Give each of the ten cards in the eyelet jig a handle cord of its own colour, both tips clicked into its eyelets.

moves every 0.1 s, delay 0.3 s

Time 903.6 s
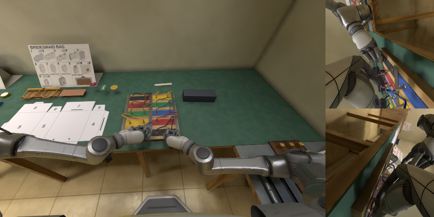C548 R509647340498537593400500497000t518543623i519557624m507549567r489547561e619611281 L471636336510548587401501511019t516474622i517424624m506453580r489456571e362577288 E498549

Rt504530482
Rt504530482
Rt504530482
Rt503524488i505479486 L499498500t500502500i500498499
R501504499t501508497i502492496 L494490501499500501500t499505500i499495499
R501502499t500499500i500501500 L488480503498500501500t498508502i499492502
R501501499e500498503 L482471505496500501500t498510505i499490505
R501497497t500499500i499501500e501497503 L478466506495500500500t498510507i500491507
R501488489t500499500i500501500e503496501 L478465506496500500500t498508506i500493506
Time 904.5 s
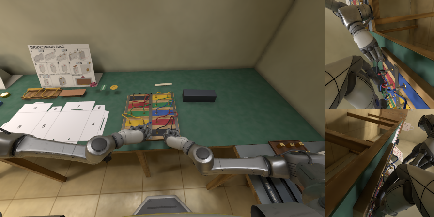C548 R510647340497538593400500497000t518543623i520557624m507549567r489547561e619611281 L470633337510549586401500511024t515477622i517421623m506453580r489456571e360573287 E498549

R501478482t499497500i499503500e505494500 L480467505496500501500t499504503
R503464487t499494500i499507500m500498503r500499503e507486507 L483473504497500501500
R506454499498500500500t499491500i499509500m500499504r500498506e509475518 L487479503498500501500
R513453515494500500500t499490500i499511500m500499509r500497507e515460525 L493489502499500500500
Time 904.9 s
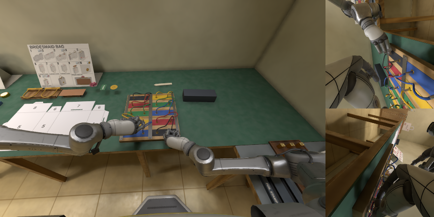C548 R510646338498538592400500497000t518541623i519559624m507549567r489547561e620609281 L462621339510554584401500511041t513488629i516410631m506453580r489456571e355559283 E498549

R521457526491500500500t498489500i498511500m500499508r500498506e520447524
R525462531489500500500t498489500i498511500m500500507r500499504e522439520
R524466530490501500500t498489500i499511500m500500504r500500503e519440516 L501499499
R520472525492501500500t498489503i499511503e514450510
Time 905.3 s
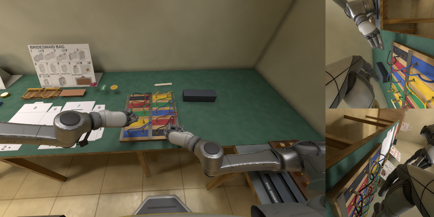C548 R514627339497543590400500497011t516531623i518570624m507547574r489544567e627593289 L456613341509557581401500512042t512489630i516409632m506453580r489456571e352548279 E498549

R515479519494500500500t497488507i499511507
R508488510496500500500t498492506i500508507
R503495503t498494504
Rt499498501
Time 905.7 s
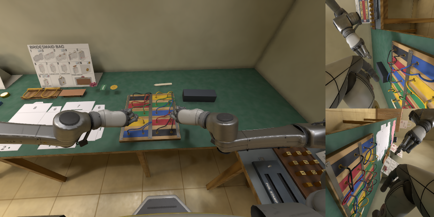C548 R522616349498554584400500498030t514519624i516583625m507547580r489543571e632576293 L456613341509557582401500512042t512489630i516409632m506453580r489456571e351548278 E498549

Rt500499500
hold
hold
hold
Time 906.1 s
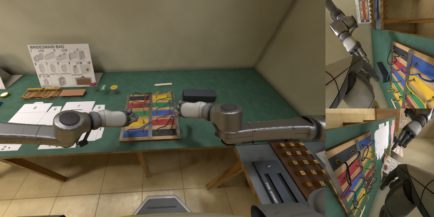C548 R524613352498557582400500498043t512510630i516591632m507547580r489543571e634570294 L456613341509557582401500512042t512489630i516409632m506453580r489456571e352549278 E498549

R500500498
Rt500500501
hold
hold
hold
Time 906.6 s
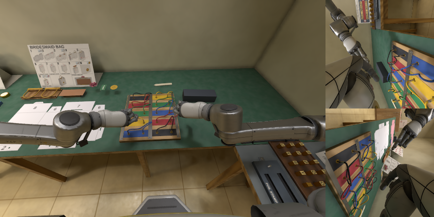C548 R524613352498557582400500498043t512510630i516591632m507547580r489543571e634570294 L456613341509557582401500512042t512489630i516409632m506453580r489456571e352549278 E498549

Ri500501501
Rt499496502i499506503
Rt498489504i500513504
Rt497484503i500517502
Rt498485500i501512500
Ri501507499
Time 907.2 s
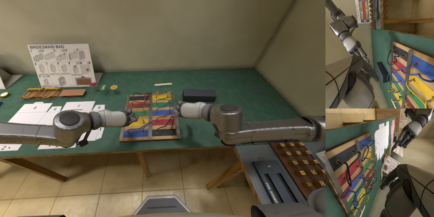C548 R524613352498557582400500498047t512508632i516596634m507547580r489543571e634570294 L456613341509557582401500512042t512489630i516409632m506453580r489456571e352549278 E498549

Rt499496499i500502499
hold
hold
R489499507496503501500t501506501i500499500
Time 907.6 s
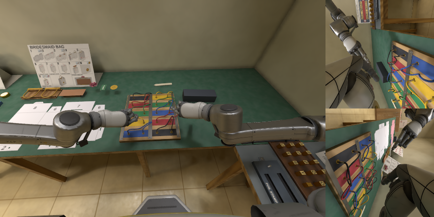C548 R524613352498557582400500498072t509491633i517611635m507547580r489543571e634570294 L456613341509557582401500512042t512489630i516409632m506453580r489456571e352549278 E498549

R477499516492505502500t501509501i500496500
R469499521489507502500t502511500i500494499
R467499522488508502500t502510500i500496499
R466498522488508502500t502509500i500497498
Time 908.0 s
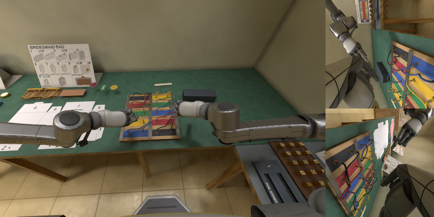C548 R519613355500561579400498501063t510496634i516603637m507547580r489543571e629571300 L456613341509557582401500511042t512489630i516409632m506453580r489456571e351549279 E498549

R467498521488508503500t502510500i500495499
R468498521488508503500t502510500i500492500
R469498522488508503500t502510500i500490500
R469498522488508503500t502510500i500490500e464491525
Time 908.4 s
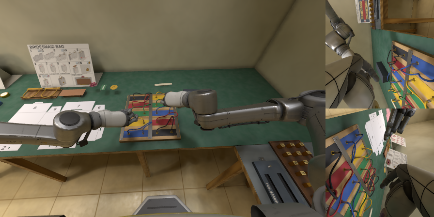C548 R506614364506574566401496513048t512508634i516597635m507547580r489543571e614570315 L456613340509557582401500511042t512489630i516409632m506453580r489456571e352549278 E498549

R468499522488507504500t502509500i500490500e463490523
R468499522488507503500t501508500i500489500
R469498522488508503500t501507500i500489500
R469498522488508503500t501507500i500489500
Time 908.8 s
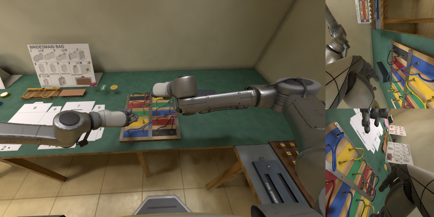C548 R493614373510586551403496525029t514520634i516584636m507547580r489543571e599566326 L456613340509557582401500511042t512489630i516409632m506453580r489456571e352548278 E498549

R469500523488508503500t501508500i500494500
R469503523489508503500t500502500i500494500
R471507522490507504500t501503500
R477518517492506503500i500496499
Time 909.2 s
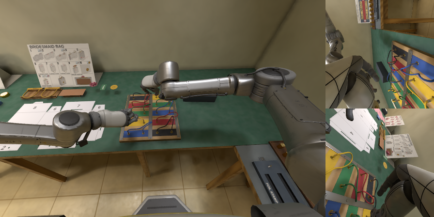C548 R481614381511593535407498535016t515528634i516573636m507547580r489543571e586564331 L456613340509557582401500511042t512489630i516409632m506453580r489456571e352548278 E498549

R485528512494504502500t501511497i502488496m500500498r500500498
R494532506t500501500i499500500m500500501r500500501
R500528501t500503500i500498500m499500500r499500500
R503517499t500506498i501494498m500500498r500500498
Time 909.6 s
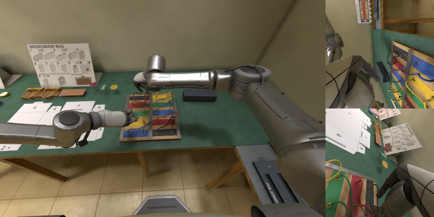C548 R469620389510597520410501545009t515532634i517567635m507547580r489543571e571564335 L456613340509557582401500511042t512489630i516409632m506453580r489456571e352548278 E498549

R502506499t500498501i500503501m500500501r500500501
Rr500500501
Rm500500502
Ri499503500
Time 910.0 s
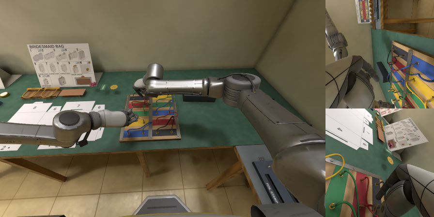C548 R468630390510598518411501545000t517539632i518560633m507547578r489544569e566571334 L456613340509557582401500512042t512489630i516409632m506453580r489456571e352548278 E498549

hold
R502499499
R503498499
hold
hold
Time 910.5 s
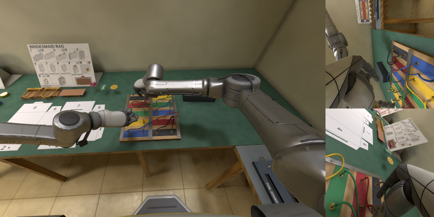C548 R468630390510598519411500545008t516533634i516568635m507547580r489543571e567571334 L456613340509557582401500512042t512489630i516409632m506453580r489456571e352548278 E498549

hold
R501507499500501500500t500502500
R500516500t501506498i501496499m500500499e495507498
R500521500t500502500i500500501m499500500
R501521500500500501500t500503500i500499500
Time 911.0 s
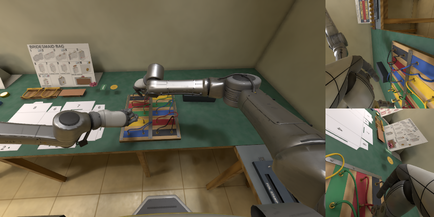C548 R469630390510598519411500545008t516533634i516568635m507547580r489543571e567571334 L456613340509557582401500512042t512489630i516409632m506453580r489456571e352548278 E498549

R501520499t501507498i501494498m500500498r500500498
R502516499t500499500i500499500m501500500r501500500
R501511498r500500501
R500507498t499494501m500500501r500500501
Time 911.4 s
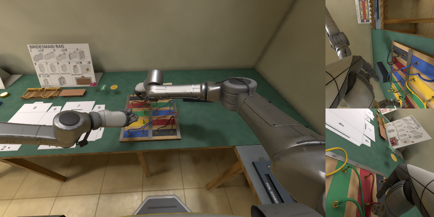C548 R468638390510598518411500546005t516536634i517567636m506547580r489543571e566575333 L456613340509557582401500512042t512489630i516409632m506453580r489456571e352548278 E498549

hold
R501501499t500499500
hold
R502499499
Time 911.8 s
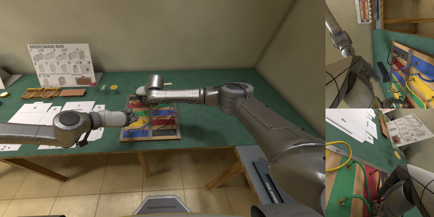C548 R468643390509598518411500546004t516536634i517566636m507547580r489543571e565579332 L456613340509557582401500512042t512489630i516409632m506453580r489456571e352548278 E498549

hold
hold
Rt500502500i500496500
R501498499t500504500i500495500
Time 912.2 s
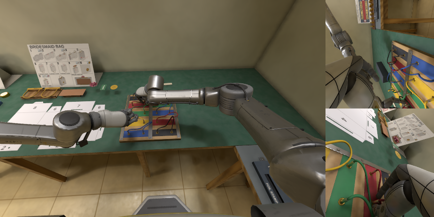C548 R468644390509598518411500546006t516535634i517566636m507547580r489543571e565579332 L456613340509557582401500512042t512489630i516409632m506453580r489456571e352548278 E498549

Ri501494500
Rt501504500i501494500
Rt501503500i501494500
Rt501503500i500499499
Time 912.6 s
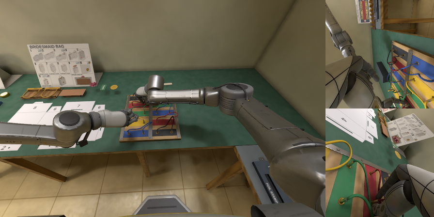C548 R468644390509598518411500546000t516538634i517561636m507547580r489543571e565579332 L456613340509557582401500512042t512489630i516409632m506453580r489456571e352548278 E498549

Rt500505499i501492497
Rt502518493i504479491m500500497r500500497
Rt503530486i506467483
Rt504534483i508464480m500500496r500500497
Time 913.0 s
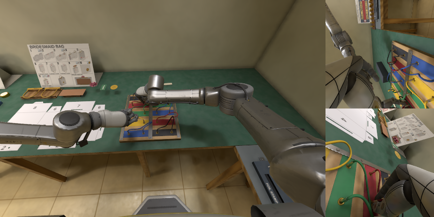C548 R468644390509598518411500546000t517539634i518560636m507547580r489543571e565579332 L456613340509557582401500512042t512489630i516409632m506453580r489456571e352548278 E498549

Rt504533483m500500497r500500497
Rt503529486i506468483m500500497r500500497
Rt503529485i507468481m500500497r500500497
R498500495t503529485m500500497r500501497
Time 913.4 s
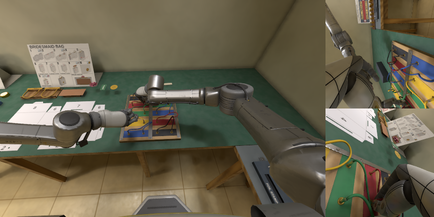C548 R469644390509598519411500546000t517543633i518556635m507547576r489544568e565579331 L456613340509557582401500512042t512489630i516409632m506453580r489456571e352548278 E498549

R498502495t503529485m500500497r500501497
R498504495t503530485i507467481m500500497r500501497
R498506495t503530485m500500497
R498506495t503530484i507466480m500501497r500501498
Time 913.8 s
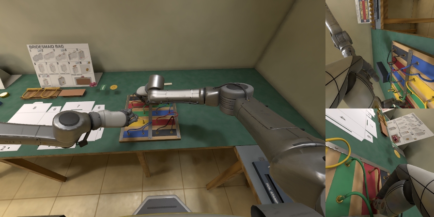C548 R469644391510598519411500546000t518545633i518554635m507547572r489544564e565579331 L456613340509557582401500512042t512489630i516409632m506453580r489456571e352548278 E498549

R498506495t503530484
Rt503531484r500502499
Rt503531484
Rt503531484
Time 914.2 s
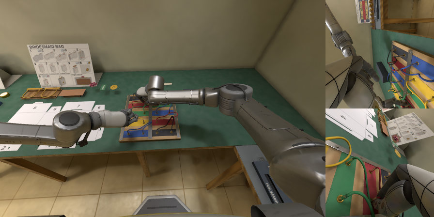C548 R469645391509598519411500546000t518545633i518554635m507548568r489545561e564580331 L456613340509557582401500512042t512489630i516409632m506453580r489456571e352549278 E498549

Rt503530485
Rt503530485
Rt503530484
Rt503530485
R499499496t502522490i505476487m500500502r500499502
R500497498t500505497i501495496m500499506r500499505
R501496499500499500500t499492501i499510500m500501508r500496508
R500495499t498490502i498512501m500499510r500499506
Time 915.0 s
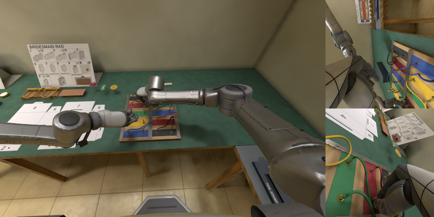C548 R469645391510598519411500546000t518546633i518553635m507548568r489547560e564580331 L456613340509557582401500512042t512489630i516409632m506453580r489456571e352548278 E498549

R500495498m500499506r500499506
R501496498r500500504
R501497498m500500501
R499498497
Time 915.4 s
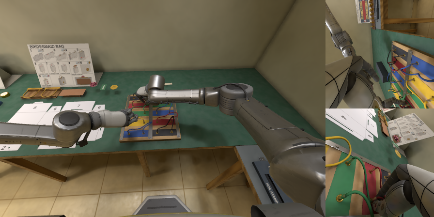C548 R469644391510598519411500545000t517540633i517561635m507548577r489544568e565579332 L456613340509557582401500512042t512489630i516409632m506453580r489456571e352548278 E498549

R498499495
R498499494
hold
hold
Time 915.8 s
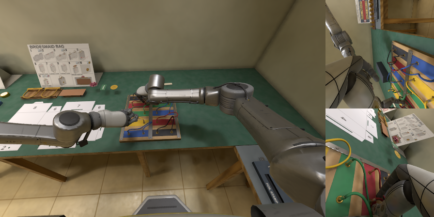C548 R469644391509598519411500545005t516535635i517566636m507547580r489544572e565579332 L456613340509557582401500512042t512489630i516409632m506453580r489456571e352548278 E498549

hold
R501487499500501500500
R502476499499502501500
R502471499496506503500
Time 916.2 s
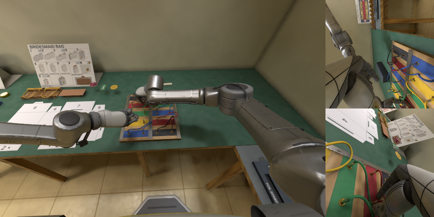C548 R468644390509598519411500545005t516535635i517566636m507547580r489544572e565579332 L456613340509557582401500512042t512489630i516409632m506453580r489456571e352548278 E498549

R503475499493510504500
R503479500493511504500e501489503
R504484500493510504500
R503490499495506503500
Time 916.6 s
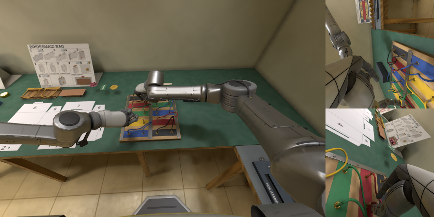C548 R468636390508598516413500549005t516535635i517566636m507547580r489544572e566576332 L456613340509557582401500512042t512489630i516409632m506453580r489456571e352548278 E498549

hold
hold
hold
Rt500499500i500502500
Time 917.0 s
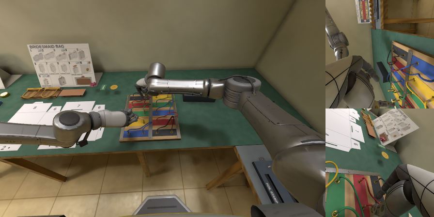C548 R469630389504600505420500560005t516535635i517566636m507547580r489544572e567573333 L456613340509557582401500512042t512489630i516409632m506453580r489456571e352548278 E498549

Rt498490502i500514502m499501512
Rt495474502i503529502m498514535
Rt494462499i506536500m498543549
Rt495466496i505530497m499555540
Rt497479496i506519497m502549518
Rm502527503
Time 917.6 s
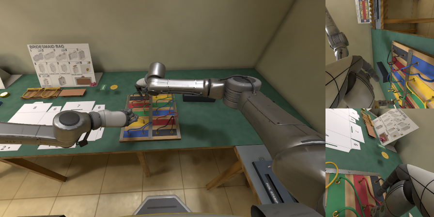C548 R469630389504600505420500560036t513518637i518587638m505553606r489544572e567573333 L456613340509557582401500512042t512489630i516409632m506453580r489456571e352548278 E498549

Rm502512500
Ri501500500
Rt501506501i500496501m500495500
R500499499t502510501i500493501m500490500
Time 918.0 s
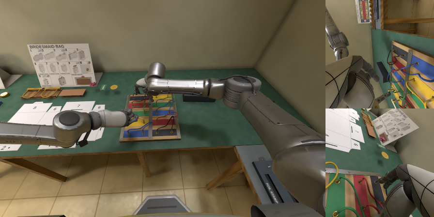C548 R469630389504600505420500560103t509491633i525612635m506608636r489544572e567573333 L456613340509557582401500512042t512489630i516409632m506453580r489456571e352548278 E498549

R500499499501501500500t502512501i500491500m500489500
Rt502511500i500490500m500490500
Rt502510500i500490500m500490500
Rt502510500i500490500m500489500
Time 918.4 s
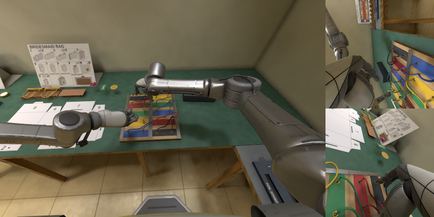C548 R469630389504600505420500560095t510496634i525608636m507607635r489544572e567573333 L456613340509557582401500512042t512489630i516409632m506453580r489456571e352548278 E498549

Rt502511500i500490500m500489500
Rt502511501i500490500m500489500
Rt502510500i500490500m500489500
Rt501509500i500490500m500489500
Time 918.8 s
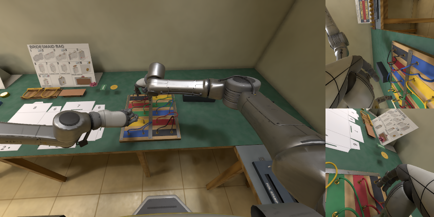C548 R469630389504600506421500561069t512509634i525595636m507593636r489544572e567573333 L456613340509557582401500512042t512489630i516409632m506453580r489456571e352548278 E498549

Rt501509500i500489500m500489500
Rt501509500i500489500m500489500
Rt501509500i500494500m500494500
Rt501503500i500494500m500496500
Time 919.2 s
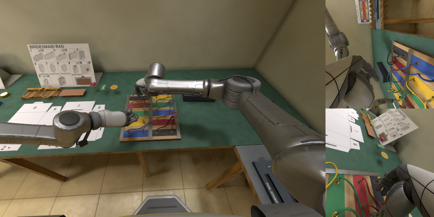C548 R469630389504600506421500561039t514523634i525580636m507577636r489544572e567573333 L456613340509557582401500512042t512489630i516409632m506453580r489456571e352548278 E498549

Ri500498500
Rt500505499i500495499m500495499r500500499
Rt500501500i500498500m500499500r500499500
Rt500502499i500497499m500499499
